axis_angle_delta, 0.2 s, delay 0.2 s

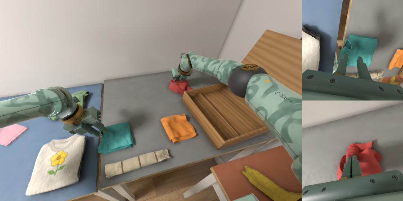R 758 -340 40, 50 -2 -87, -1 -100 2, 2. L 466 117 65, -1 -34 -94, 1 -94 34, 26. Base. Head -14 46. Camera 175 -20 502, 68 -17 -72, -25 -97 0

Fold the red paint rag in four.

right position: -0.5 -0.1 1.8; rotation: 0.15 0.99 0.02 0.1; gripper: 0.2
base: 0.0 0.0 0.0
head: 0.2 0.1
